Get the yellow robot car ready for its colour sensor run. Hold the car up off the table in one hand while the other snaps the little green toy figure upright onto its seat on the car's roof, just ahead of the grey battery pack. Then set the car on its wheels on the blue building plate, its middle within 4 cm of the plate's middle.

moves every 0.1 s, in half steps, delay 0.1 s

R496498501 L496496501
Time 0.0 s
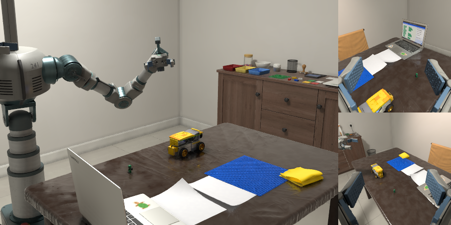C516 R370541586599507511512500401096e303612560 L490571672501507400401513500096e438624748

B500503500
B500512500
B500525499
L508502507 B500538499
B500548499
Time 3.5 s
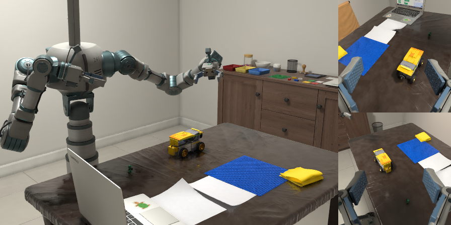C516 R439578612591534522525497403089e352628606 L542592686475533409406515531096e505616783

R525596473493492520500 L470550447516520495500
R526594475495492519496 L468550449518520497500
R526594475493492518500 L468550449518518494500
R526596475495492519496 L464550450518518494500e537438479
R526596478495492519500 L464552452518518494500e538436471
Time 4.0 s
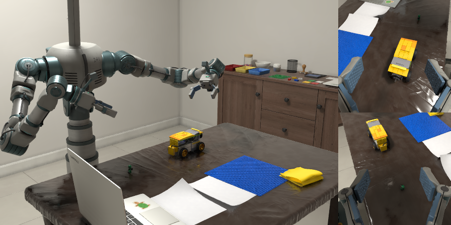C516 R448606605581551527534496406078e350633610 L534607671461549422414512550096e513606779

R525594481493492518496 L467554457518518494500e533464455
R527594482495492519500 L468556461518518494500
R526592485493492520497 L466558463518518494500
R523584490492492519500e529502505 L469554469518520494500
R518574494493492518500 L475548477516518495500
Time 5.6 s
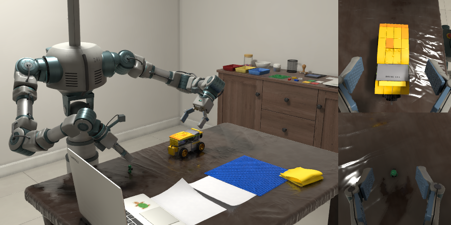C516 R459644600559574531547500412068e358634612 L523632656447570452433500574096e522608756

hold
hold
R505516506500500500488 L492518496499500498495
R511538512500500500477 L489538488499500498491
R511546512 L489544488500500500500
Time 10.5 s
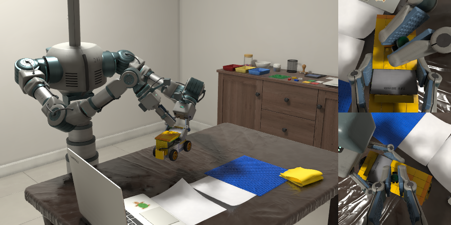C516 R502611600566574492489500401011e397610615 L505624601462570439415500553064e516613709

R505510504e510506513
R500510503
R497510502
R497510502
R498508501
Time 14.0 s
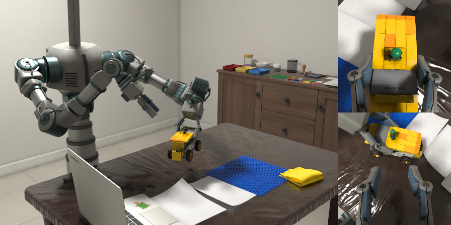C516 R483600603567574492488500401063e388614610 L522625601478570433405500531064e518612712

R456480506501500502533 L606504500500468500500
R470486503 L604506498499468498500
R484490502 L604510498499468498500
L603514500500468500500
R496496501 L603518500502466499500
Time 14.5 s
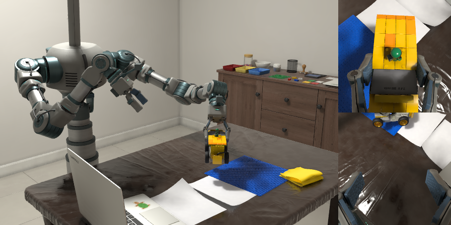C516 R476598603566574492488500401096e385614609 L548628600496570429400500505064e518610711

L599524498500466497500e496480468
L587530499499468498500e493482468
L571536501499468498500
L545538503500474497500
L521534501500480497500
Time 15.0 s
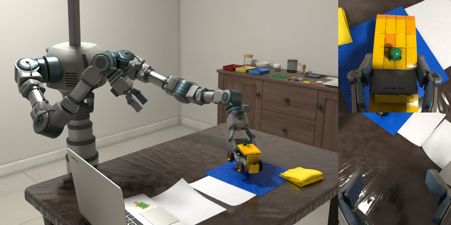C516 R476598603566575492488500401096e385614609 L574639600518570431403500474064e517607703

L507524502
L498514501
L495508504
L495510504
hold
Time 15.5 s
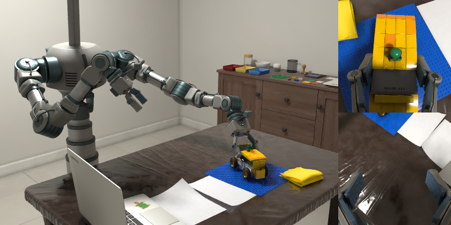C516 R476598604566574492488500401096e385614609 L575642600522570432405500469064e516608702

hold
hold
hold
R502498499
hold
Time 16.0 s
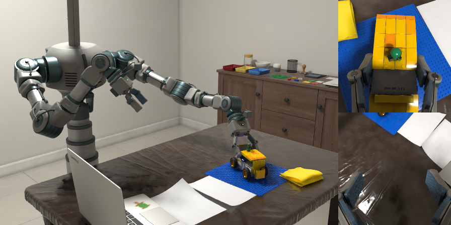C516 R476598603566574492488500401096e385614609 L575642600522569431405500469064e516608702

R500496500
hold
hold
L494504502
L494500502504500502532
hold
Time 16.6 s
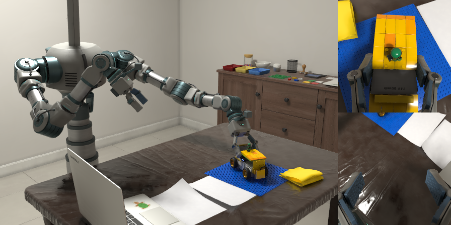C516 R476598603566574492488500401096e385614609 L575642600522569431405500469064e516608702

hold
hold
hold
hold
L497492502
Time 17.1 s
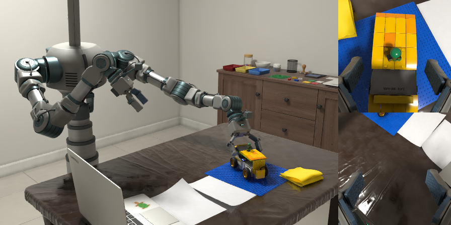C516 R476598603566575492488500401096e385614609 L575642600522571433405500469096e516608702

L494478509
L492462519
L489446531
L484436542
L482432552
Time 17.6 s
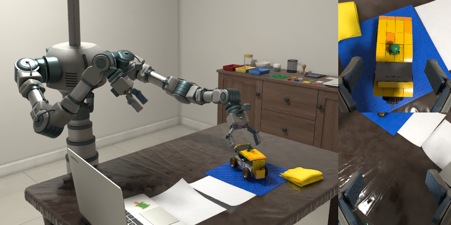C516 R476598603566574492488500401096e385614609 L574634605522570433405500469096e518608707

L481438555e510510543
L482448546e498522524
L485466534e490524507
L492480519
hold
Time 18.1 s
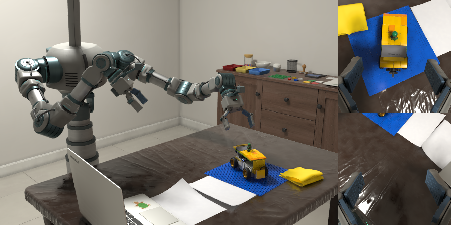C516 R476598603566574492488500401096e385614608 L570621617522570432405500469096e520611718

L496496501500500500500
hold
hold
hold
hold
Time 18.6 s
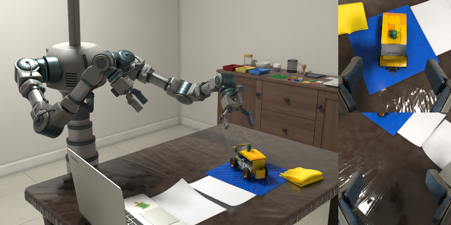C516 R476598603566575492488500401096e385614609 L570621617522570432405500469096e520611719

hold
hold
hold
hold
hold
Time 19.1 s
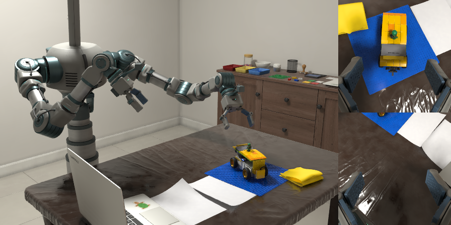C516 R476598603566575492488500401096e385614609 L570621617522570432405500469096e520611719

done
